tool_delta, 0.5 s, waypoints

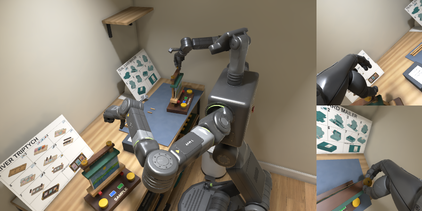R 93 740 1454, 0 100 -1, -31 1 95, 20, tips 16 30 124, 24 63 125, 6 65 125, -10 43 56, -22 41 51. L -247 683 806, -21 96 16, 75 26 -60, 55, tips 15 -12 124, 24 -82 125, 7 -82 125, -10 -40 66, -22 -39 60. Base. Camera 1860, -4 59 80, 100 7 0

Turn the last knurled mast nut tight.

R502501500500500614485t501511497i499496499m499494498r500499500l501499500 L499499501500500500501t500500500i500500500m500499500l500500500 B500500500
